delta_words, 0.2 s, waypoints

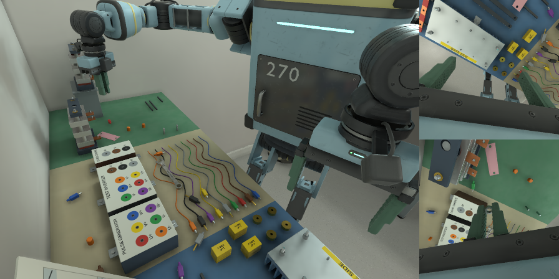R -357 302 724, 0 100 0, 33 0 95, 12. L 199 261 223, 0 100 0, -78 0 63, 110. Base. Camera 529, 2 56 83, 100 -4 0

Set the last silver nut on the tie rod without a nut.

R left 5 down 2 near 3 ccw 2 close 12 L left 1 B500500500
